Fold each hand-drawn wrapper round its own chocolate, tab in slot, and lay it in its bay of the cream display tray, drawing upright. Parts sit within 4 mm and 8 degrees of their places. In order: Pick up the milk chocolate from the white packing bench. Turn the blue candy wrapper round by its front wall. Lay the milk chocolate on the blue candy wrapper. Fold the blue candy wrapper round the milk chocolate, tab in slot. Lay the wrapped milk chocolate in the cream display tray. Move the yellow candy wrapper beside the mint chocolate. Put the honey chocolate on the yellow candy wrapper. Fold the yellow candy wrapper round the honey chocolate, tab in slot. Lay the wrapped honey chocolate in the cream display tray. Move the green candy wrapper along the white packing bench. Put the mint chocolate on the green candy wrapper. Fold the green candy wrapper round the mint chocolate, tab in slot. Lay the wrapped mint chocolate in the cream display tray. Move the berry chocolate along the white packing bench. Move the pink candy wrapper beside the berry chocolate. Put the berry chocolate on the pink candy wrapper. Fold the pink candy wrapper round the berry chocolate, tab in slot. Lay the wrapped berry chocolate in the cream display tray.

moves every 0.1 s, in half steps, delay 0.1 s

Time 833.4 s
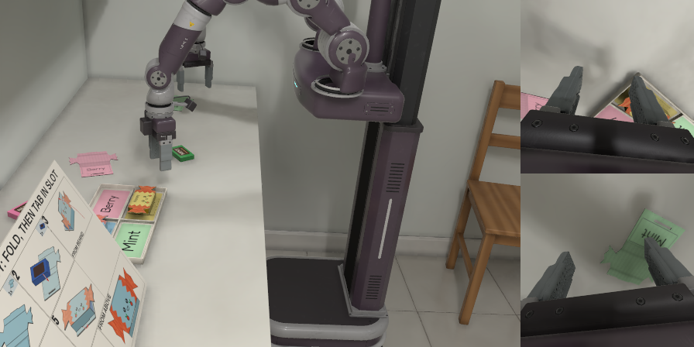C528 R455665719501600499412501453094e489548706 L449665576500600500540500409063e490552581

R437512578503570503500 L521500590501586499500
R454524556501552501500 L518500590501586499500
R473534532501532501500 L518502590501588499503
R488532513501514501500 L519502588501588499500
R497524503 L519504586503584500500
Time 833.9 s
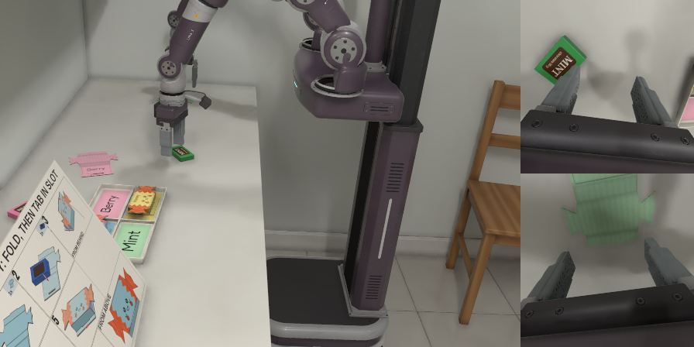C528 R441669735501600499400501502094e485564715 L453665597500600500472500404069e492550595

R500512497 L517510573503570500500
L512520555501552501500
L507526528501530501500
R501496499 L503524508
L503514500
